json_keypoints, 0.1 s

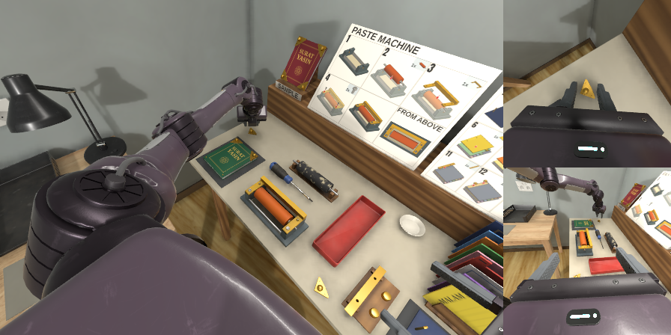R 344 -72 264, 25 91 -33, 97 -21 15, 110. L 651 592 51, 34 36 -87, 73 -68 0, 38. Base. Camera 110 55 661, 46 45 -76, 70 -71 0
{"right": {"points": [313.9, -181.3, 302.9, 281.3, -58.1, 254.0, 406.8, -85.8, 273.3]}, "left": {"points": [610.1, 548.1, 155.4, 672.1, 572.3, 51.4, 629.7, 611.5, 51.2]}, "base": [0.0, 0.0, 0.000]}

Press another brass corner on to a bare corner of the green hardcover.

{"right": {"points": [314.2, -181.4, 302.8, 281.6, -58.2, 254.0, 407.1, -85.9, 273.4]}, "left": {"points": [607.5, 546.2, 138.5, 667.1, 573.6, 35.0, 630.6, 607.3, 34.8]}}
